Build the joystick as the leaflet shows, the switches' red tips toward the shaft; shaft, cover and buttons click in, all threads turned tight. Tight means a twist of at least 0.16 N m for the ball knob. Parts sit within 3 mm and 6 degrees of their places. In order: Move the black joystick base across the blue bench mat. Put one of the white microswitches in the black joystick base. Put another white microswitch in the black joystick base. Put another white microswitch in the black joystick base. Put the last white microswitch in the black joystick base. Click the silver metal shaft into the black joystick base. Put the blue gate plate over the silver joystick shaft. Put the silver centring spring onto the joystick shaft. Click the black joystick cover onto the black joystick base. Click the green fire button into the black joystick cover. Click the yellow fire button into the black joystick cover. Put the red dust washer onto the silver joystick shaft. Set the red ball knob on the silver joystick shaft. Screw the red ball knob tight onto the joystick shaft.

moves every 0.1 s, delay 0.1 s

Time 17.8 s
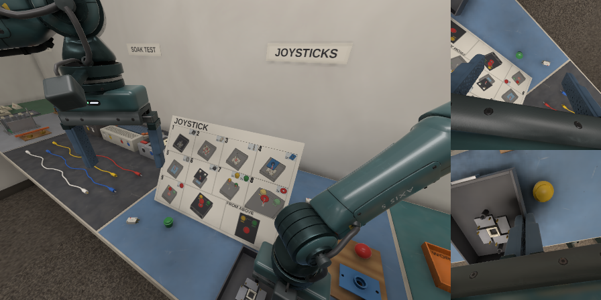C531 R527609287501600500587499450002e586509295 L457547313501600500400501500110e393505275

R500507500
R500508500500501501500
R499506500e502510504
R499502500501500501500
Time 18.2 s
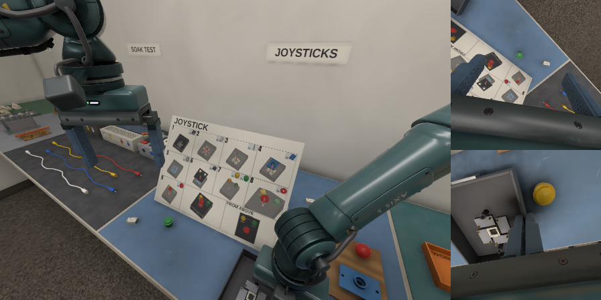C531 R527612286500600500586500449003e585511296 L457547313501600500400501500110e393505275

hold
R500500500
hold
R500500500499500500516
hold
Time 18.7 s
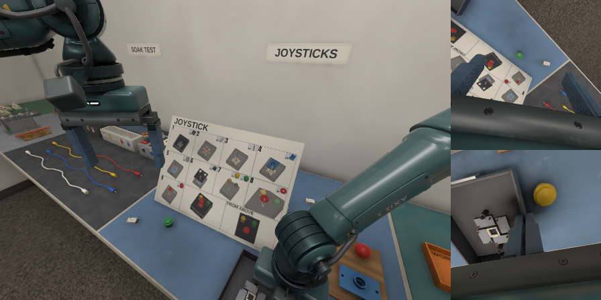C531 R527612287500600500586500449002e586513297 L457547313501600500400501500110e393505276

R500501500
hold
R500499500
R500490500
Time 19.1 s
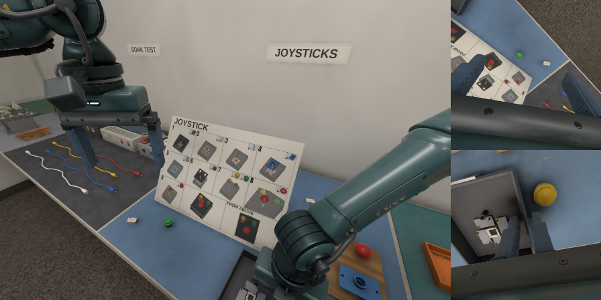C531 R527612287500600500586500449018e586513297 L457547313501600500400501500110e393505276

R501480501500499500500
R507468506500497500500
R515461514500493500512
R528468525500488500500
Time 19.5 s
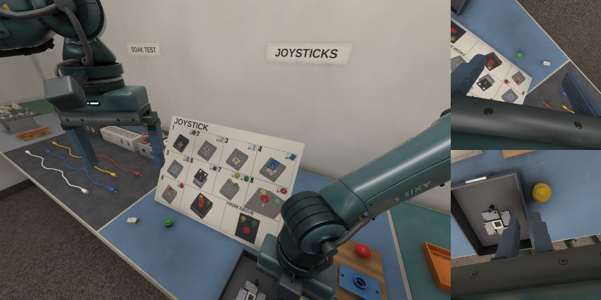C531 R530600289500600500589500454022e595507289 L457547313501600500400501500110e393505276

R539481535500484500500
R544493540500482500500e546525474
R545499541501481500500e540535479
R546501541501480500500e532534481
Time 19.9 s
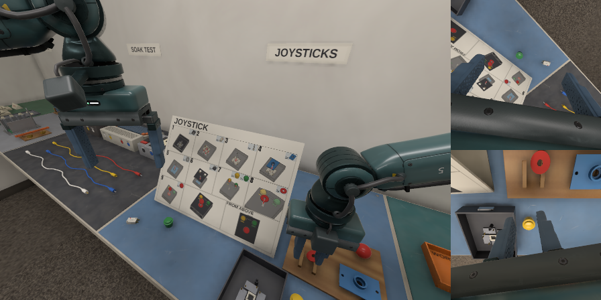C531 R547594305499600500597501477030e614516278 L457547313501600500400501500110e393505276

R547501541501480499500
R547501542500480499500
R547501542500480500500
R546501541501481500500
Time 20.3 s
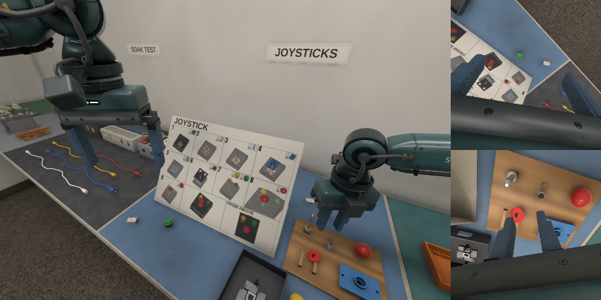C531 R565594320499600499600501502030e620523273 L457547313501600500400501500110e393505276

R546501542501481499500
R546501542501481499500e497503506
R546502542501480500500e494502510
R544506540501481500500
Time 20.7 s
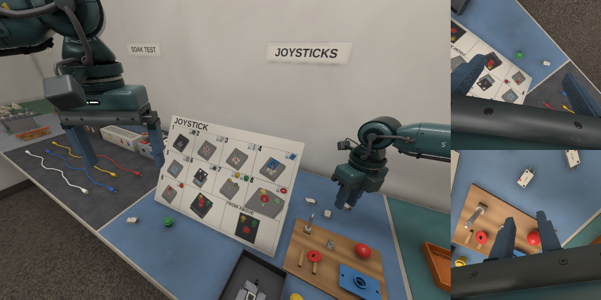C531 R587595340499600499594501533030e620527274 L457547313501600500400501500110e393505275

R540512537501482499500
R531522529501486499500
R520529519501491499500
R509526510
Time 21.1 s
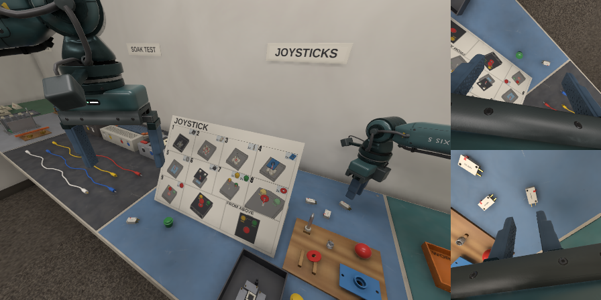C531 R601603351499600499586501551030e617532280 L457547313501600500400501500110e393505275

R502518504501498499500
R499509501
hold
R500501500
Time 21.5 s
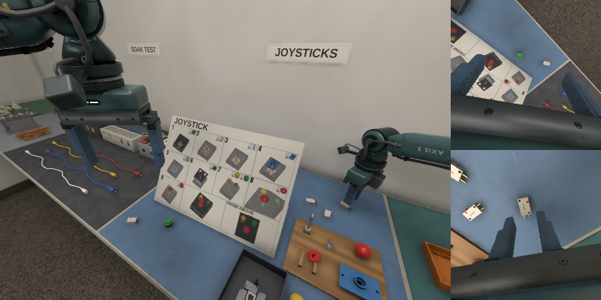C531 R601608353500600500585500552030e616534281 L457547313501600500400501500110e393505276

hold
R500502500
R500509500500501500500
R500517500500502500500
R500519500
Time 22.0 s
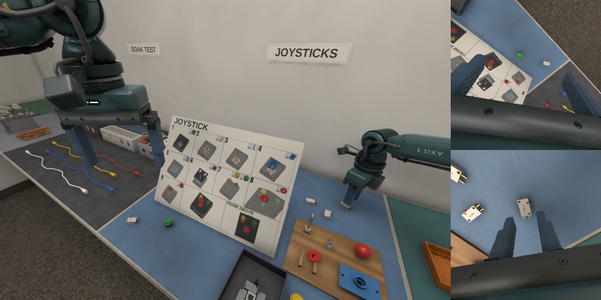C531 R601609353500600500585500552030e616534282 L457547313501600500400501500110e393505276

R500515500
R500508500
hold
hold
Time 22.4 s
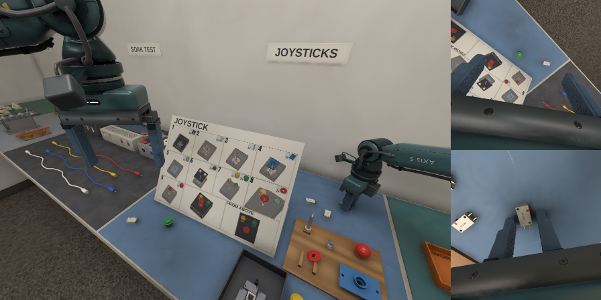C531 R601615353500600500586500551030e615537283 L457547313501600500400501500110e393505276

R500500500500500500482
hold
hold
hold
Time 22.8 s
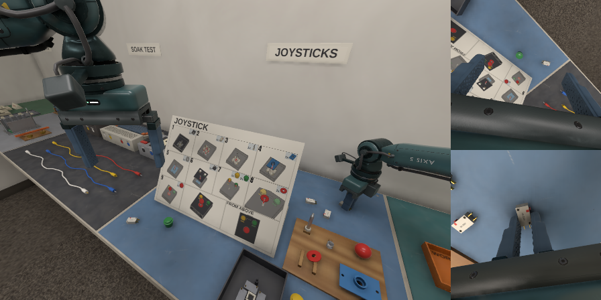C531 R601615353500600500586500551016e615537283 L457547313501600500400501500110e393505276

hold
hold
R499490499500499500500
R497480495500495500500
R491473484500484501500
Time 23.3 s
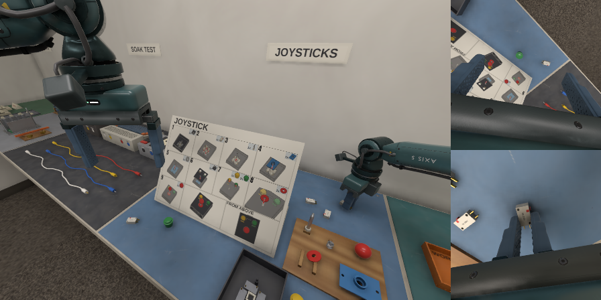C531 R601612352500600500585500553016e616535281 L457547313501600500400501500110e393505275

R484473471499471501500e515486477
R477480458500458500500e519489470
R472489448500450500500e520496467
R470494444499446501500
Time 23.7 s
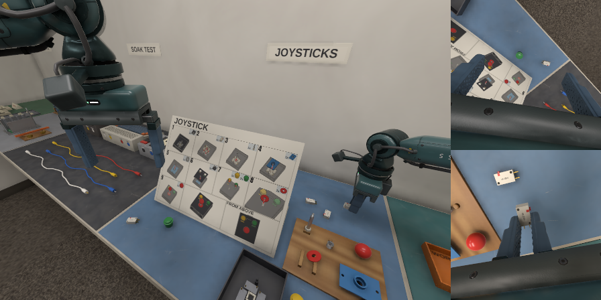C531 R594604338500600501551499586016e622532273 L457547313501600500400501500110e393505276

R469496445499445501500
R466497449499445501500
R463497453499445501500e505502489
R459497459499444501500e499497501
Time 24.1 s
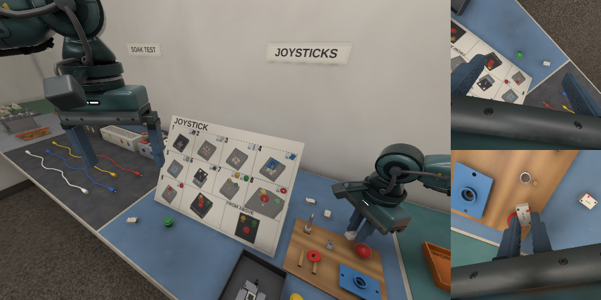C531 R578602314500600501464500593016e629534260 L457547313501600500400501500110e393505276

R456497465500444501500e494492511
R452497472500444501500e486487524
R450497478499445501500
R446497484499445500500
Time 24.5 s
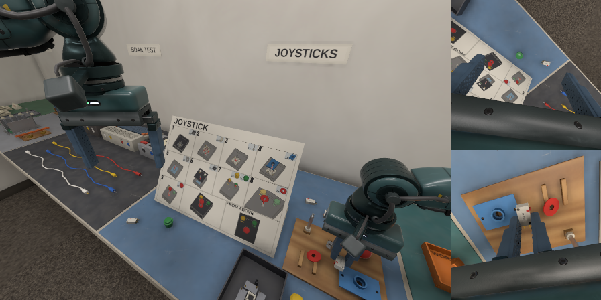C531 R561601302500600501411500546016e626530265 L457547313501600500400501500110e393505276

R442497489500446501500
R439497493500446501500e452487551
R439498496500447501500e447488547
R442499498500449501500e447492540
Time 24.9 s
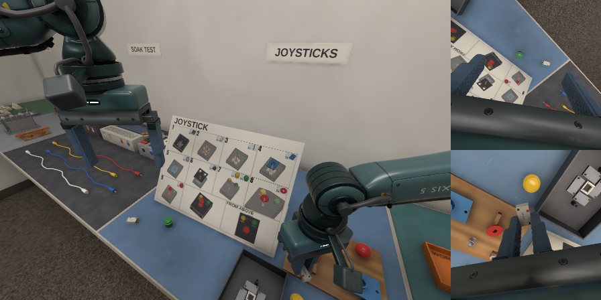C531 R533599298501600500409501459016e604523290 L457547313501600500400501500110e393505276

R448501498499455501500e451499532
R458506499500463501500e459504524
R468510499500472501500
R481513500500484501500
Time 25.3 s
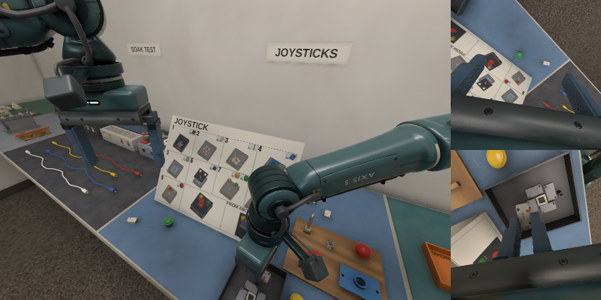C531 R514601297500600500445500417016e585524301 L457547313501600500400501500110e393505276

R493513500500493501500
R499509500
hold
hold
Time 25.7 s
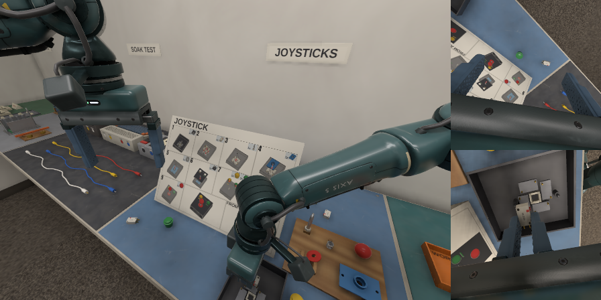C531 R512605297500600500450500413016e583527303 L457547313501600500400501500110e393505276

hold
R501508500
R501515500
R500516499
R500512500
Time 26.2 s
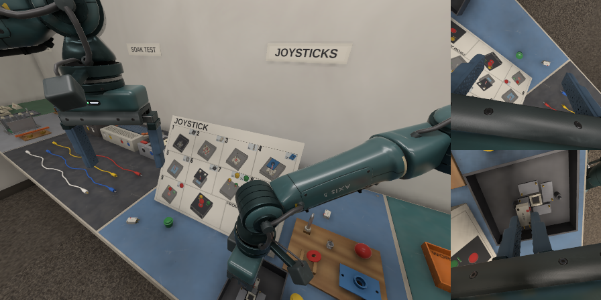C531 R512609297500600500450500414016e583529304 L457547313501600500400501500110e393505276

R500510500
R500509500
hold
hold
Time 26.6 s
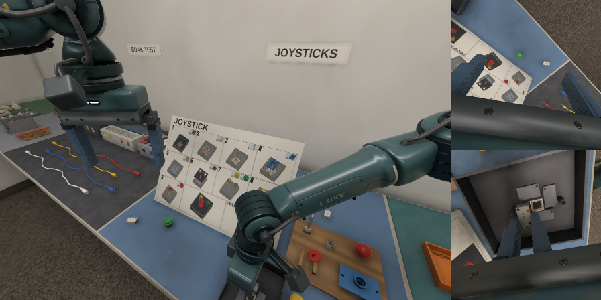C531 R512613297500600500450500414016e582531304 L457547313501600500400501500110e393505276

hold
R500503500500501499510
R500503500500501499505
R500503499500500500500
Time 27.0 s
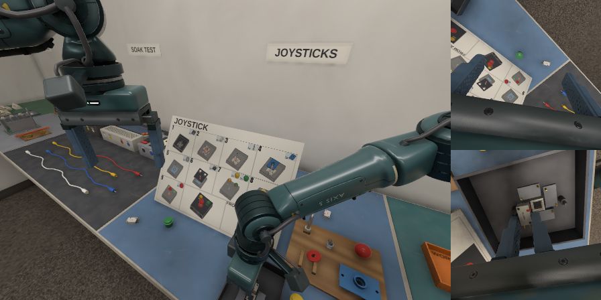C531 R513613298500600500449501414025e582531304 L457547313501600500400501500110e393505276

hold
R501498499 L498503501500497500460
R502488499500501500500 L496508504500493500460
R514477502500505500500 L491518509500486500460
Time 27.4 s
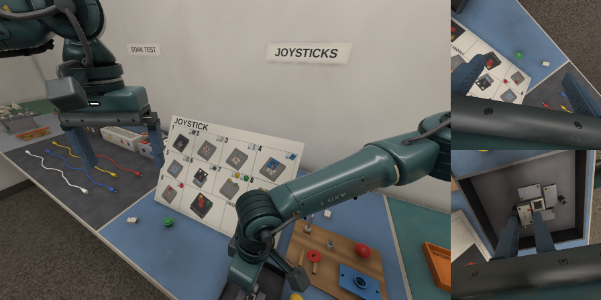C531 R513612297500600500449500414021e582531304 L456548313501600500400501497105e393505275

R532471507500511500500e536479479 L487528513500477500460
R548472510500516499500e552482469 L483537517500469500460
R556477511500519499500e556492462 L479544521501463500460
R560482512499520500500e557500455 L476549523501459500460
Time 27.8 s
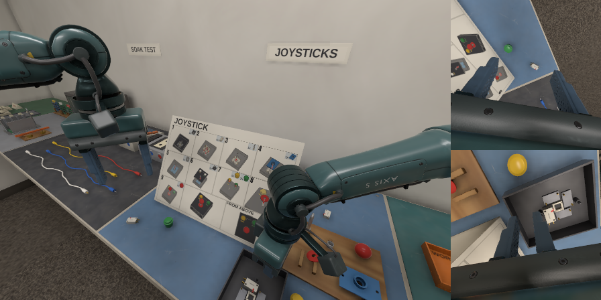C531 R531599300500600501432500427021e603524291 L449563321501600500411501454065e389511276

R562483512499521500500e553504450 L476550523500458500465
R562483512500521499500e544507450 L477549523500458501500
R562483513500521499500e538510450 L476550523501458501500
R557485512500519499500e529513456 L477549522501460500500
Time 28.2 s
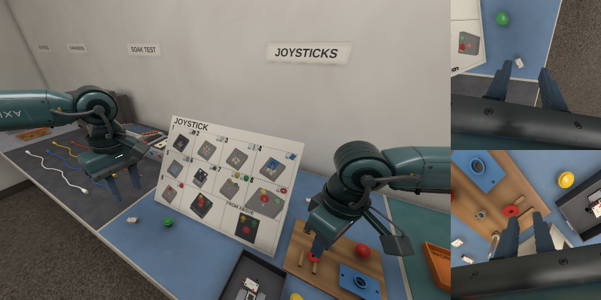C531 R557592306499600500413499451021e623527270 L439585330500600500455500411030e387519278

R549487510500516499500e519510465 L479546520501464500500
R537490508500512499500e512507475 L483540516500471500500
R525494506500508499500 L488535512500479500500
R515497503500505499500 L492528508501486500500
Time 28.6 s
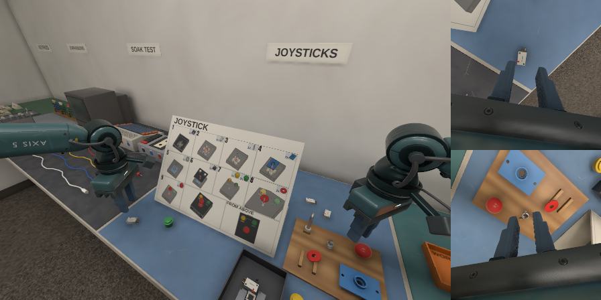C531 R574587309499600500405499468021e629530258 L432603337500600499497499400030e387525281

L496521504501493500500e499514504
L499512501e498512502
hold
R500500500
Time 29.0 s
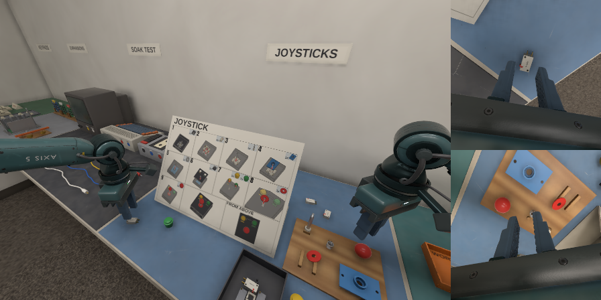C531 R575587309500600500405500470021e630531257 L431609338500600500504500400030e387530282

hold
L500500500
L500504500
L501509499500501501500
L501514498500502501500
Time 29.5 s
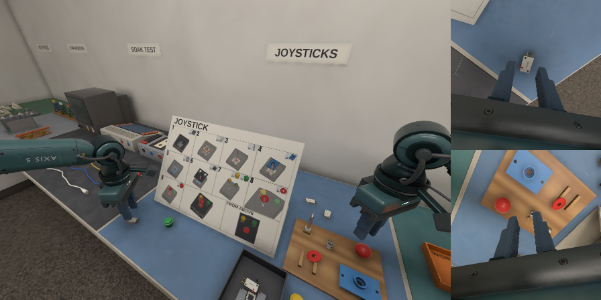C531 R575587309500600500405500470021e630531257 L431610338500600500503500400030e387530282

L502517498500503500500
L501516499500503500500
L501512500
L500507500
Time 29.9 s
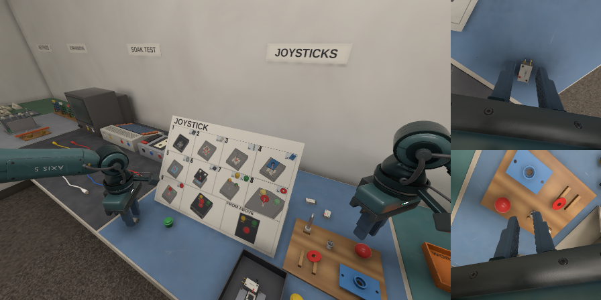C531 R575587309500600500405500470021e630531257 L431617337500600500500500400030e387533284

hold
L500501500
L500500500500500500482
hold
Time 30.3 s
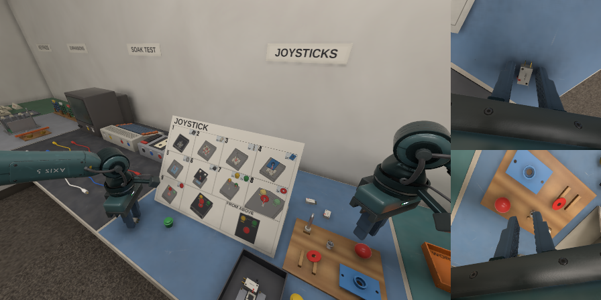C531 R575587309500600500405500470021e630531257 L431618337500600500500500400025e387533284

hold
hold
hold
hold
L503492498500502500500
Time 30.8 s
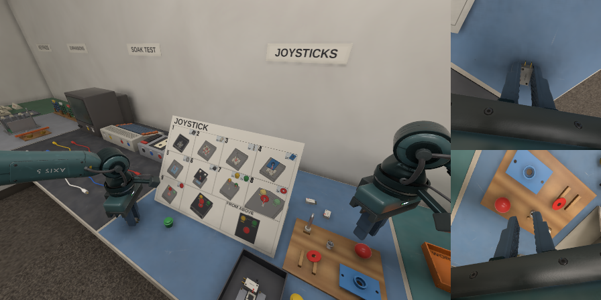C531 R575587309500600500405500470021e630531257 L431618337500600500500500400015e387533284

L508485495500505500500
L519482488500514500500
L530484481500524500500
L541487474499532500500
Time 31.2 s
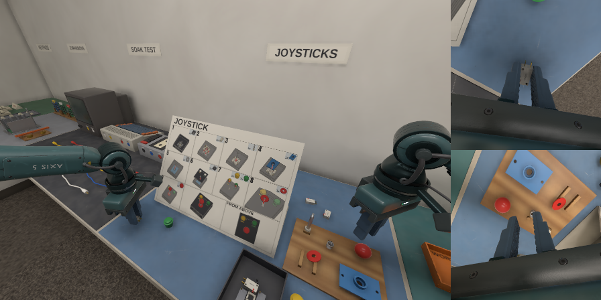C531 R575587309500600500405500470021e630531257 L439611333500600501480500402015e388530284

L548490470499537500500e514489511
L550493469499539500500e521490516
L551494468499540500500e524491518
L551494468500539500500
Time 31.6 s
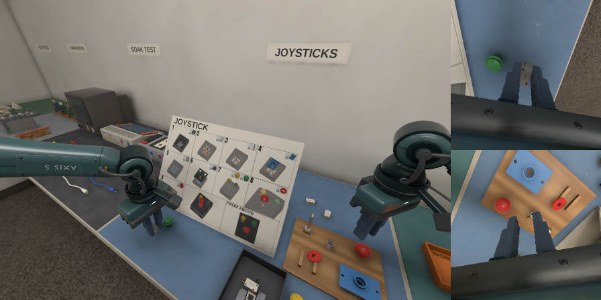C531 R575587309500600500405500470021e630531257 L457608321500600500436500423015e393527288

L551494469500539500500
L550494468499539500500
L550494468499539500500
L551494468499539500500e545495519
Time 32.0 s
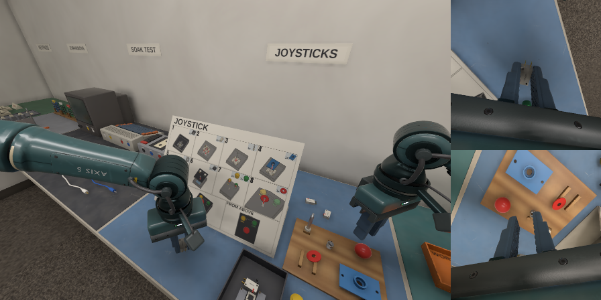C531 R575587309500600500405500470021e630531257 L481605306500600500402500479015e411524299

L551494469499539500500e549493516
L548495470499537500500
L542498473500533500500
L534504479500527500500
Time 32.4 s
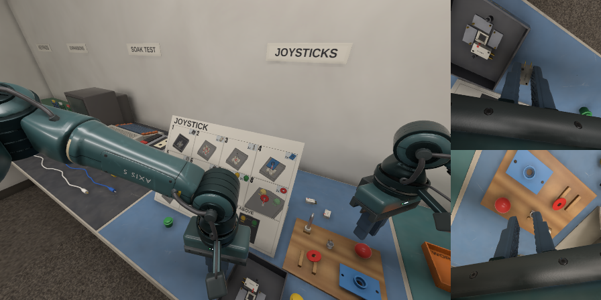C531 R575587309500600500405500470021e630531257 L501603293499600500405499532015e431522305

L526509484500520500500
L515513491499511500500
L506513496500505499500
L501508499500501499500
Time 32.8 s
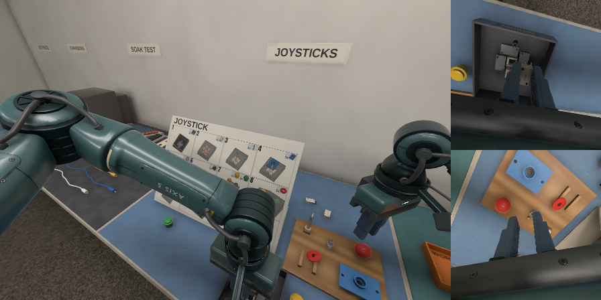C531 R575587309500600500405500470021e630531257 L508607289500600500414500551015e440526306

hold
L500500501
hold
L499501500
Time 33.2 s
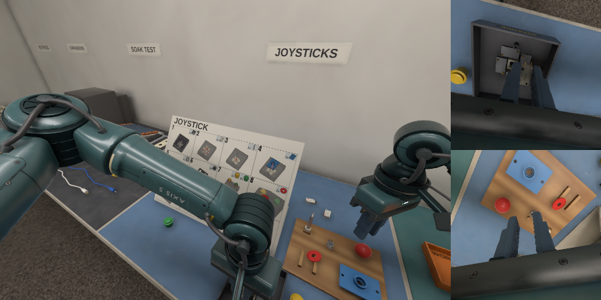C531 R575587309500600500405500470021e630531257 L508608288500600500414500550015e440527307

L499506498
L499511497
L499512497500499500500
L500510499
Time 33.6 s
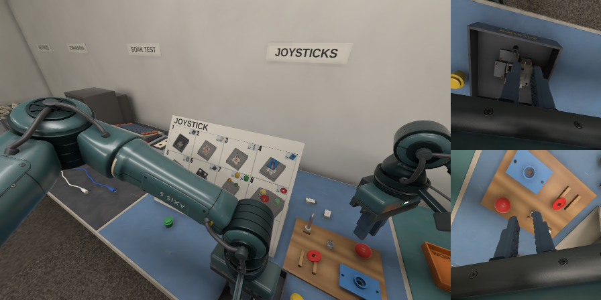C531 R575587309500600500405500470021e630531257 L508611288500600500414500550015e441528307

L500508500
L500507500
hold
L500502500
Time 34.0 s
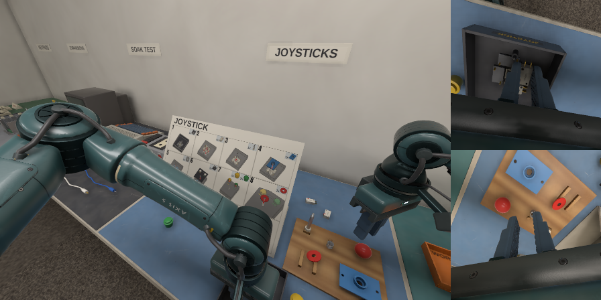C531 R575587309500600500405500470021e630531257 L508614287500600500413500549015e442530307

hold
hold
L500502500500500500510
L500502500500500500505
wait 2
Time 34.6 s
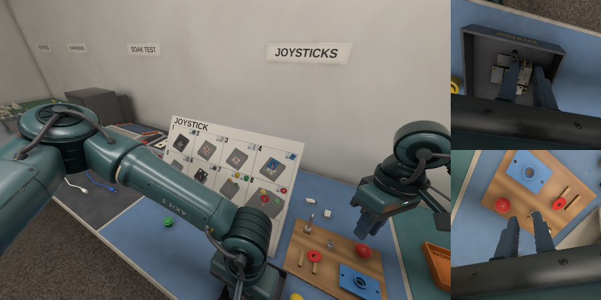C531 R575587309500600500405500470021e630531257 L508614288500600500413500549020e442530307

R502501503500504500509 L499494500
R506502508500510500500 L497484501
R511505516500520500500 L488474508500498500500
R516508525500531499500 L475466518500494500500
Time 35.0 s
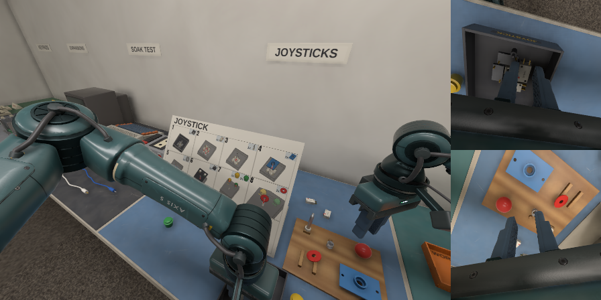C531 R577588311500600500402500480030e629531258 L507610288500600500413500549020e438527307

R519510533500542499500 L463462526500492500500e452476486
R520511538500549500500 L457464530500491500500
R518512541500554500500e489495522 L454466532500490501500
R512513543500555499500e484493529 L453466533499490501500
